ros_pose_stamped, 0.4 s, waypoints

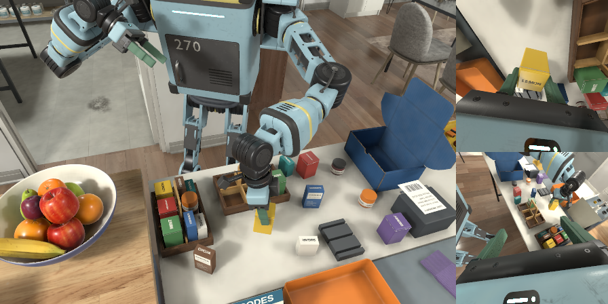R 351 -43 394, 8 81 -58, 91 18 38, 110. L 567 323 120, 0 24 -97, -100 -7 -2, 49. Base. Camera 1069 342 786, -71 -18 -68, -25 97 1
right_pose: {position: {x: 0.3511, y: -0.0429, z: 0.3938}, orientation: {x: -0.496, y: -0.739, z: -0.403, w: 0.215}}
right_gripper: {position: 0.1100}
left_pose: {position: {x: 0.5667, y: 0.3231, z: 0.1200}, orientation: {x: -0.726, y: 0.677, z: 0.083, w: 0.090}}
left_gripper: {position: 0.0493}
base: {forward: 0.0000, left: 0.0000, turn_left: 0.000}

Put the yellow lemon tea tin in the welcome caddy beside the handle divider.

right_pose: {position: {x: 0.3510, y: -0.0429, z: 0.3938}, orientation: {x: -0.496, y: -0.739, z: -0.403, w: 0.215}}
left_pose: {position: {x: 0.5505, y: 0.3045, z: 0.1353}, orientation: {x: -0.858, y: 0.500, z: 0.099, w: 0.066}}
left_gripper: {position: 0.0393}
base: {forward: 0.0000, left: -0.0001, turn_left: 0.000}
